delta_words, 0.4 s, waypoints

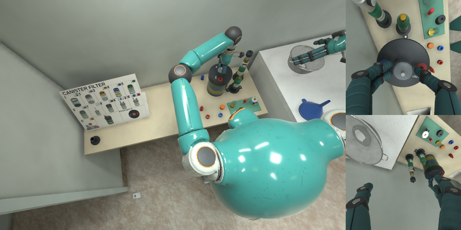R 549 620 534, -38 81 44, -76 0 -65, 126, tips 0 -75 146, 12 74 147, -12 74 147. L 211 780 578, -1 100 0, -11 0 -99, 45, tips 0 32 146, 12 -31 147, -12 -31 147. Base. Camera 988, -8 93 37, 100 8 0

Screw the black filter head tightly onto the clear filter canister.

R right 0 tipaway 0m500500500 L left 1 down 2 close 12t500492499i500511499m500509500 B500500500
